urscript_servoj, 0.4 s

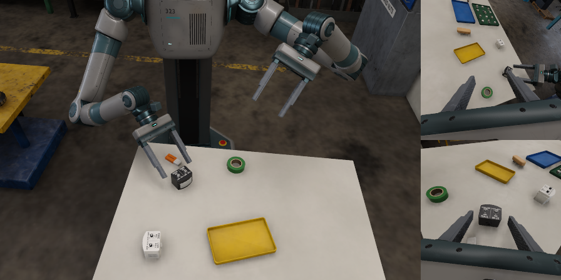R joints 31 25 -38 127 -150 79 19, 612 -42 54, 62 48 -61, 61 -79 0, 88. L joints 57 56 -25 127 -95 84 46, 577 237 281, 51 -53 -68, -34 -85 41, 80. Torso joints 658. Camera 1311 9 888, -70 6 -71, 6 100 3
servoj([0.5400, 0.4402, -0.6643, 2.2154, -2.6151, 1.3727, 0.3401]) # right
rq_move(80) # right
servoj([0.9937, 0.9752, -0.4356, 2.2134, -1.6602, 1.4635, 0.8089]) # left
rq_move(95) # left
set_torso([0.658])

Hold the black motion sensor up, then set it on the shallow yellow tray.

servoj([0.5172, 0.4073, -0.6929, 2.1290, -2.6616, 1.2983, 0.3097]) # right
rq_move(91) # right
